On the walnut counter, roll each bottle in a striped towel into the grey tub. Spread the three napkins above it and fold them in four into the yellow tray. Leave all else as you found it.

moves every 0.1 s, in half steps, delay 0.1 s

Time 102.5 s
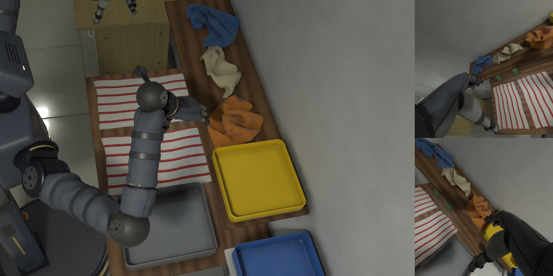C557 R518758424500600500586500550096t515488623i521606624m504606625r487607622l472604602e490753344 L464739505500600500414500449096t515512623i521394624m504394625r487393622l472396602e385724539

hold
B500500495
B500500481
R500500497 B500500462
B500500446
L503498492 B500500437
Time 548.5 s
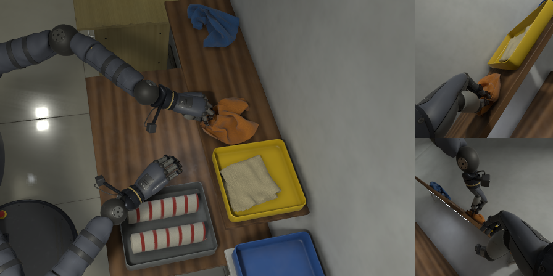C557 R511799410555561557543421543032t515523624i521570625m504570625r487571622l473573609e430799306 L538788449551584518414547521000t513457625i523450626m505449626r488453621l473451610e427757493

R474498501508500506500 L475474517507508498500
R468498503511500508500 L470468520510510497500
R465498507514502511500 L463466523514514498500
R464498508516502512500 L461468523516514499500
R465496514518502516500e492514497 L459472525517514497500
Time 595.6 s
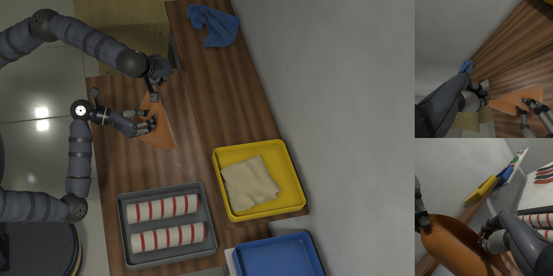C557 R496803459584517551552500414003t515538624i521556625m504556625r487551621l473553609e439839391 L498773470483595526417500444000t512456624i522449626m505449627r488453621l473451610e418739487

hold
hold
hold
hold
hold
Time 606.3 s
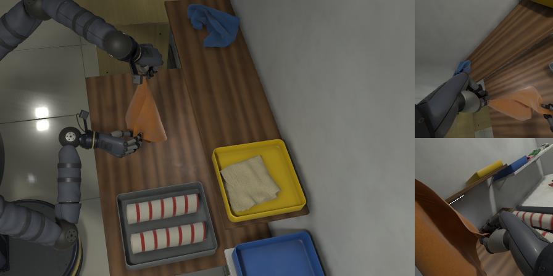C557 R484828457569535564571486431000t515545622i521555625m504554624r487551621l473552609e433849371 L490773479487597519411497455000t512456624i522449626m505449627r488453621l473451610e410737508

R490486487481480506500 L473506527491508498500
R491484488481480506500 L473508527492510501500
R490484490481478506500 L474510528492510501500
R490482490482478504500e523472469 L474514528491510498500e467508548
R491482488482480504500 L473514527491510498500
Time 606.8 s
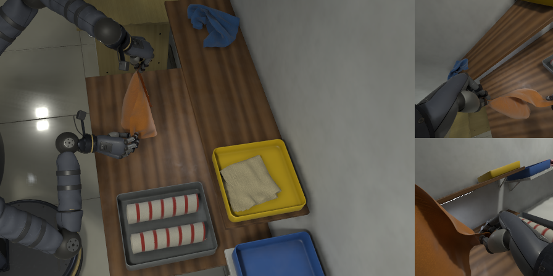C557 R480825454552551569585479452000t514546621i521555625m504554624r487551621l473552609e439843361 L482776487489599511407494464000t512456624i522450626m505449627r488453621l473451610e401740524

R490482487481480506500 L471514526493510500500
R488482489481480506500 L471516526493508500500
R490482490481478506500 L471518526491508498500
R492482491481478506500 L471518526491510498500
R490480493482480504500 L471520526493510500500
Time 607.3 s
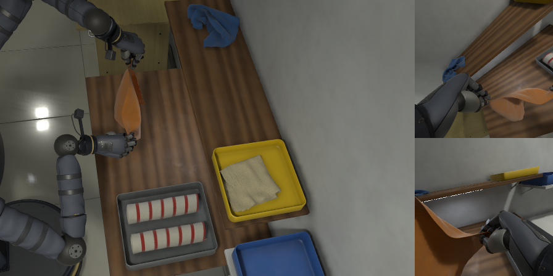C557 R477821451538564567593477470000t514546621i521555625m504555624r487551621l473552609e443837356 L475780493491599506404493471000t512456624i522450626m505448627r488453621l473451610e394743534

R488480493482480504500 L469522525493510500500
R488480493481478506500e522462487 L471524523491510498500
R488480493481478506500e521460488 L470524520491510498500
R488480496481480506500e520464493 L470524520493510500500
R487482498481480506500 L469524519492510501500
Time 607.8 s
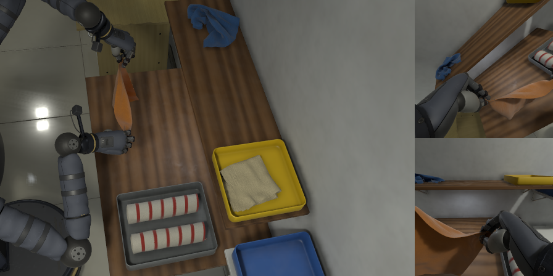C557 R473816449520577560598478495000t514546621i521556625m504555625r487551621l473552609e449826353 L467786499493600499402493482000t512456624i522450626m505448627r488453621l473451610e383752546

R485482497481478506500 L469526519490508500500
R484482498481478506500 L470526517491508498500
R483482500482480504500 L468526516493510500500
R483484503482480504500m501493497 L467526515493510500500
R482486501481480506500 L468528513491510498500
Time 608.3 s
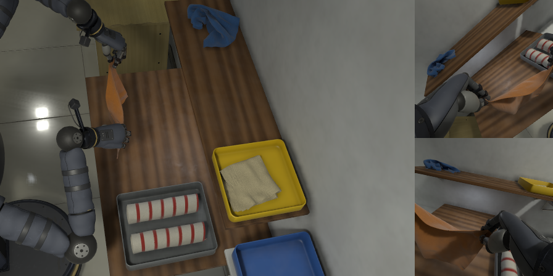C557 R468812448506587548597484517000t514547621i521556625m504555625r487551621l473552609e454818354 L459793504493599492401493491000t511456624i522450626m505448627r488453621l473451610e373761554

R479486502482478507500 L466528512491510498500
R479488502481478506500 L464528511491510498500
R476490502481480506500 L463528510493510500500
R472492504482480504500 L462528507493508500500
R470494503484480505500 L461530506493508500500
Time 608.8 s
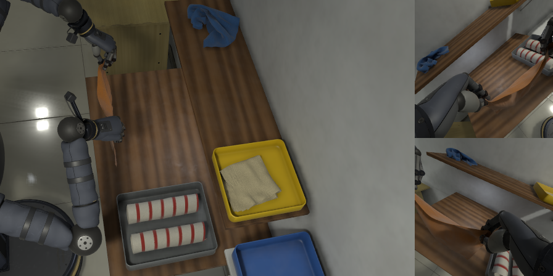C557 R463809448494594534593493535000t514547621i521556625m504555625r487551621l473552609e456812357 L450800506494599486400494499000t511456624i522450626m505448627r488453621l473451610e364768558

R467500501485484504500e511468506 L458530504493508500500
R463504500488486503500e511458496 L456530502494508498500
R460508498489488504500e509460492 L454528498496506499500
R456510495490490503500e507466490 L454526496497504500500
R458514494493492502500e504482495 L455526494497504500500
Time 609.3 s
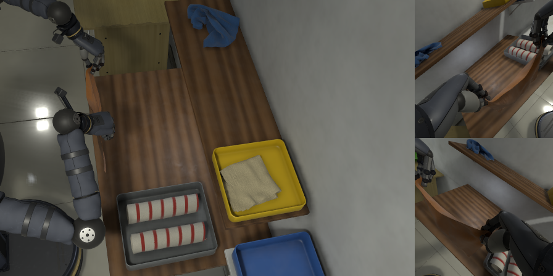C557 R453810448487597520587502549000t514547621i521556625m504555625r487551621l473552609e459803359 L439808507494598481400495506000t511456624i522450626m505448627r488453621l473451610e351777560

R459516492496494502500e500496500 L456524492
R462516491e500492497 L462522491
R468516493497498500500e502482494 L468518493
R475512494e503486492 L473514493
R479510495 L479510495
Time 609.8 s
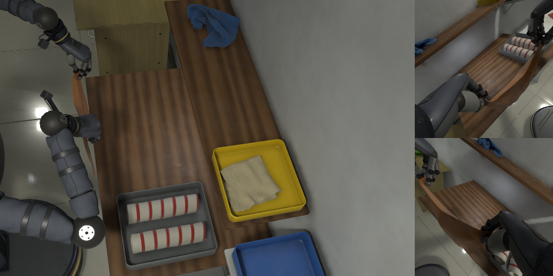C557 R442814446485598515585505553000t514547621i521556625m504555625r487551621l473552609e460799357 L427814505494598480400495508000t511456624i522450626m505447627r488453621l473451610e339783560

R485508497 L487506498
R491504498 L491504498
hold
hold
hold
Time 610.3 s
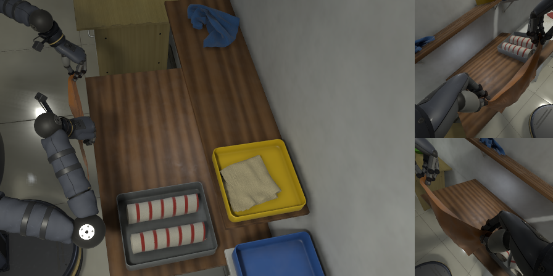C557 R439816445485598515585505553000t514547621i521556625m504555625r487551621l473552609e460799358 L425816504493598480400495508000t511456624i522450626m505447627r488453621l473451610e337784560

hold
hold
hold
hold
hold
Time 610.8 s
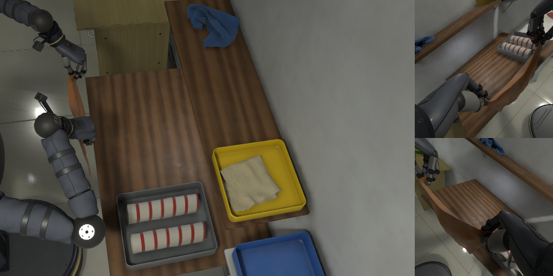C557 R439815445485598515585505553000t514547621i521556625m504555625r487551621l473552609e460799358 L425816504493598480400495508000t511456624i522450626m505447627r488453621l473451610e338784560

hold
hold
hold
hold
R500504500 L500504500498500499500
R498510499501500498500 L498510499
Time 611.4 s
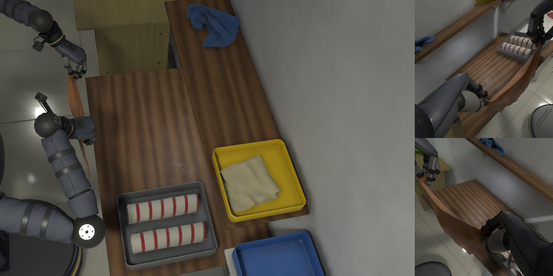C557 R439816445485598515585505553000t514547621i521556625m504555625r487551621l473552609e459799358 L425816504494598479400495508000t511456624i522450626m505447627r488453621l473451610e337784560

R498518499 L498518499500502497500
R498526499504498498500 L498526499500502497500
R500538497504498498500 L497538500498502496500
R500546497502498497500 L497546500496502495500
R497552498504496495500 L497552500498504493500
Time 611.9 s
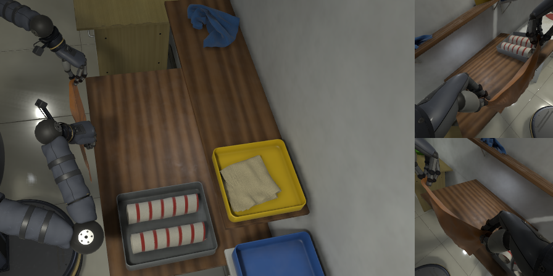C557 R439824445487598517584502554000t514547621i521556625m504555625r487551621l473552609e458805354 L424824504496597478400498510000t511456624i522450625m505447627r488453621l473451610e333787559

R497556498506496495500 L497556500498504493500
R497560498506498495500 L497558500498504493500
R498560499506498495500 L497558500498502493500
R500560497505496496500 L497558500498502493500
R500558497504496495500e480530473 L497558500498502493500
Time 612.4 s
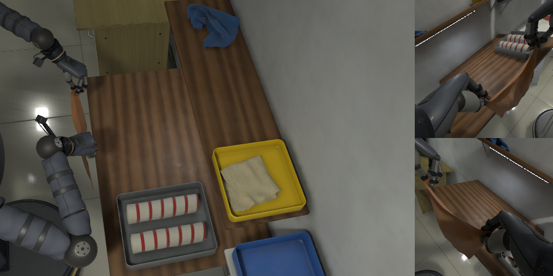C557 R439840445490597522582495557000t514547621i521555625m504555625r487551621l473552609e453816347 L424839504501597476401505513000t511456624i522450625m505447627r488453621l473451610e329789558

R500556497504498495500e481528476 L502558501499504494500
R503554500505498496500e478528476 L503556502499502494500
R509552502 L508552503
R515550503 L513548502
R519546504497500500500 L521546505502500501500
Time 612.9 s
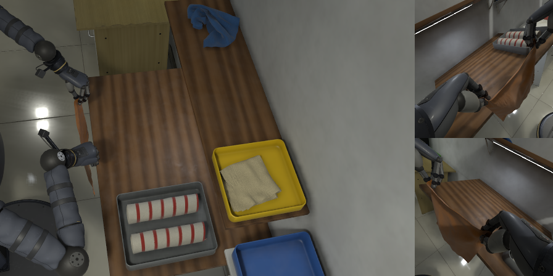C557 R440854445492597524581492558000t514547621i521555625m504555625r487551621l473552609e447823342 L426854505505597475401508514000t511456624i522450625m505448627r488453621l473451610e332789559

R525542506496502502500 L525542506503500502500
R530540507496502502500 L530540507502498504500
R531538508495502504500 L530538507504496505500
R530538507495504504500 L532536507504496505500
R530538507495504504500e503502510 L532536507504498505500
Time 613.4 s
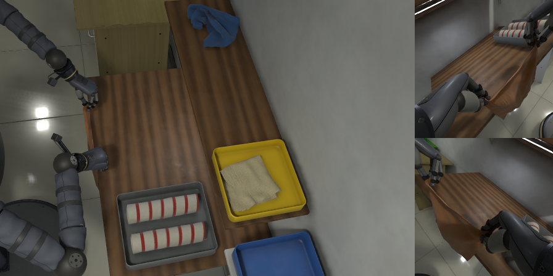C557 R448865446490597520582496557000t514547621i521555625m504555625r487551621l473552609e446826343 L433865507501597477401504512000t511456624i522450625m505448627r488453621l473451610e345789561

R533534509495502504500 L532536507502498507500
R534530511495502504500 L534534508502498507500e557498500
R534530511494502505500 L536530509504498508500e560496497
R536528509494502505500 L536526509505498506500e556498494
R538526509494502505500 L537524507504498508500
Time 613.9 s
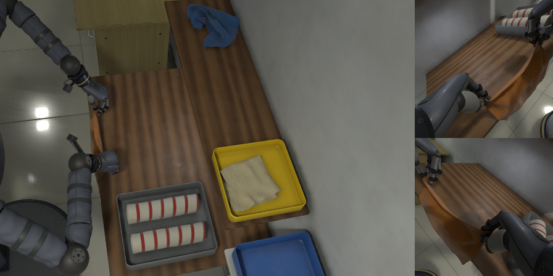C557 R457873449486598515583503555000t514547621i521555625m504555625r487551621l473552609e448826347 L442874509495598480401497511000t511456624i522450625m505447627r488453621l473451610e361788560

R538524509494502505500 L538522509504498508500
R537522510495502506500 L540522510504498508500
R537520510494502508500 L540522510503498510500
R540518510492502507500 L538518509503498510500e544510488
R540516510494502505500 L538514509502498507500
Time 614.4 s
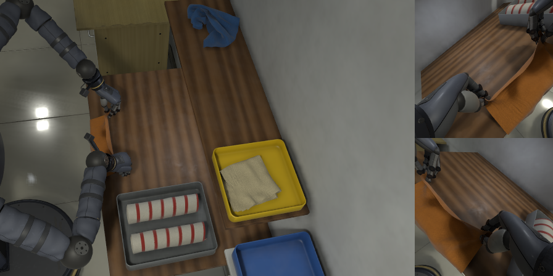C557 R467879451480598509584512553000t514547621i521556625m504555625r487551621l473552609e450825352 L452879511487598482401488509000t511455624i522450626m505447627r488453621l473451610e375789557

R540512510496502505500 L538512509502498507500t507472487
R539510511496500505500 L541510508502500507500
R540508510496500505500 L541508508501500506500
R540506510496500505500e511486526 L540506510501500506500
R540504510496500505500 L540506510501500506500
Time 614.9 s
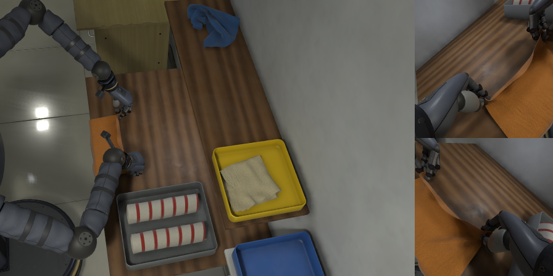C557 R477882454475597506583518552000t514547621i521556625m504555625r487551621l473552609e452824359 L463882514481597483402482508000t511455624i522450626m505447628r488453621l473451610e385791553

R540504510496500505500 L540506510500500507500
R540506510496500505500 L540504510500500507500
R540504510496500505500 L542504511501500506500
R540504510498500506500 L540504510501500506500
R540504510498500506500 L540506510501500506500
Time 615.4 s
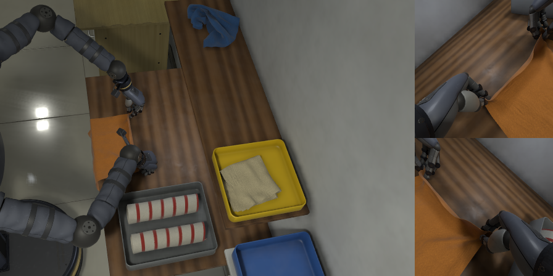C557 R488884456470595503582524552000t514547621i521556625m504556625r487551621l473552609e454822367 L473884516475595483403476508000t511455624i522450626m505447628r488453621l473451610e395794548

R540506510496502505500 L540504510501500506500e540510472
R540506510496502505500 L538506509502500507500
R538504509496500505500 L538502509501500506500
R534504508496500505500 L534504508501500506500
R527504507498500503500 L527504507
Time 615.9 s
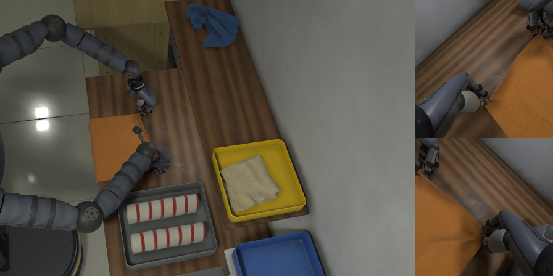C557 R498885459465594500581530551000t514547621i521556625m504556625r487551621l473552609e454820378 L483885519469594484405470508000t511455624i522450626m505447628r488453621l473451610e404798541

R521502505499500502500 L521502505500500503500
R515500503 L515502503500500503500
R509500502
L503500500
hold
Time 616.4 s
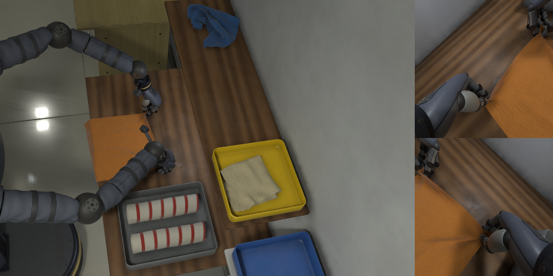C557 R501885460464593500580531550000t514547621i521556625m504556625r487551621l473552609e453819382 L487886519467593484405468508000t511455624i522450626m505447628r488453621l473451610e407800537

R500500500499500502500
R500500500
hold
hold
hold
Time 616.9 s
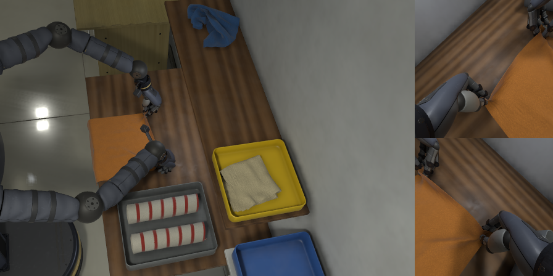C557 R501885460463593499580532550000t514547621i521556625m504556625r487551621l473552609e453819383 L487886519468593484405468508000t511455624i522450626m505447628r488453621l473451610e407800537

hold
hold
hold
hold
hold
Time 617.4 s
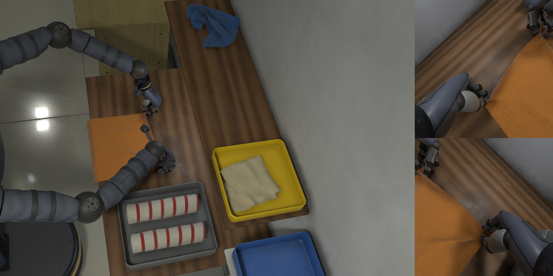C557 R501885460463593499580532550000t514547621i521556625m504556625r487551621l473552609e453819383 L487885519468593484405469508000t511455624i522450626m505447628r488453621l473451610e407800537

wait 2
L502500501
R503500500 L504500501
R506500502 L507500500499500502500
R508500503 L509500502
R510502503 L512500504
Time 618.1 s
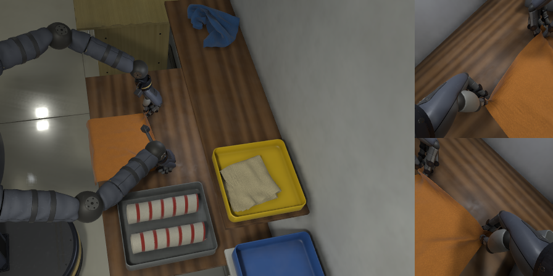C557 R502885460463593499580532550000t514547621i521556625m504556625r487551621l473552609e453819385 L488885520467593484406468508000t511455624i522450626m505447628r488453621l473451610e409801536

R512502501500498497500 L514502505
R510500503 L512502504
R510500503 L510502503
L509500502
R504500501 L506500502502498501500
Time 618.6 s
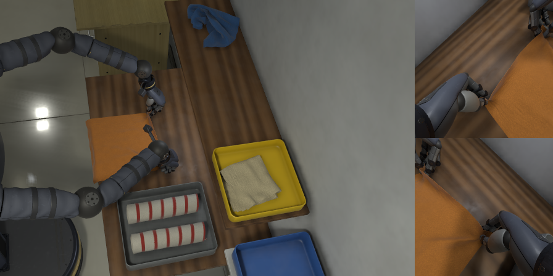C557 R505886461464593499580532551000t514547621i521556625m504556625r487551621l473552609e453818387 L491886521467593484406468508000t511455624i522450626m505447628r488453621l473451610e411802533

hold
hold
hold
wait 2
R502500501 L503498500
R504500501 L504498501
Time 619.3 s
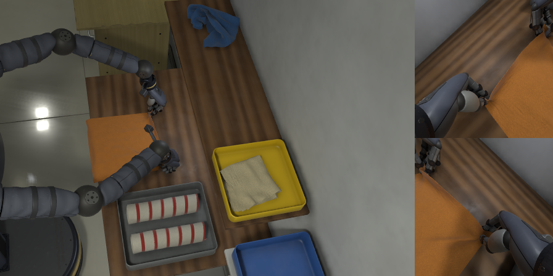C557 R505886461464593499580531551000t514547621i521556625m504556625r487551621l473552609e453818388 L491886521467593484406467507000t511455624i522450626m505447628r488453621l473451610e412803532

R506494502500502500500 L504494501501502496500
R506490499502502497500 L503490502500500493500
R497480498504502491500 L497480500501498488500
R488472493505504486500 L488472496501498486500
R477464491507504483500e514494431 L476464495501498481500e456456552
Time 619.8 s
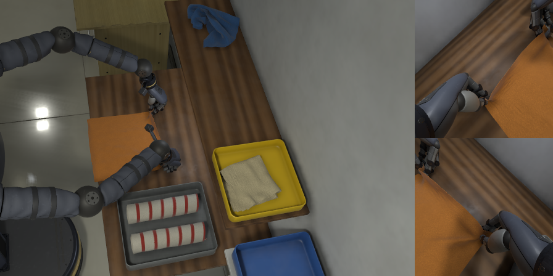C557 R506883461468595501582527550000t514547621i521556625m504556625r487551621l473552609e454818382 L492883521473595485404473507000t511455624i522450626m505447628r488453621l473451610e408799537

R470462490509504482500 L468462493501496478500
R464464491509502482500 L460464493501496478500
R460466490509502482500 L459468492500496480500
R457470491507502483500 L457470491500498480500
R456474490507502483500 L456474490501498481500
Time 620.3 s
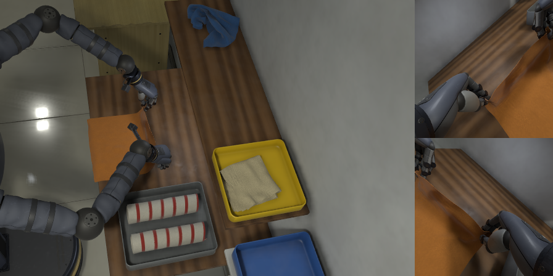C557 R498874459485599509587508549000t514547621i521556625m504555625r487551621l473552609e455817365 L484874520492599485400492503000t511455624i522450626m505447627r488453621l473451610e393788549

R454478488507502483500 L452478487501498481500
R452482487507504483500e492508460 L451482486499496482500
R452486487507504483500e492508464 L450486488499496482500
R450488488507502483500 L451490489501498481500
R450492488507502483500 L451494489501498481500
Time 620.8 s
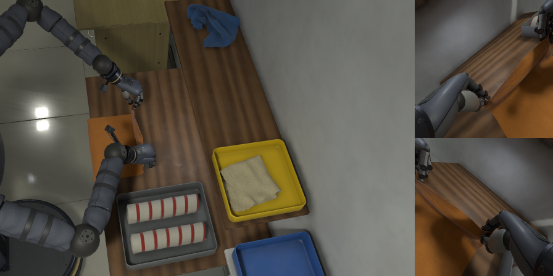C557 R488869456500599516588492546000t514547621i521556625m504555625r487551621l473552609e454819357 L473869517508599486400508501000t511455624i522450626m505448627r488453621l473451610e380788556

R450496488507502483500 L451496489501498481500
R450500488507502483500 L450500490501498481500
R451504486506502485500 L448504489501498481500
R452506487506502485500 L448508489501498481500
R451510489507502483500e479528485 L451510489501498481500
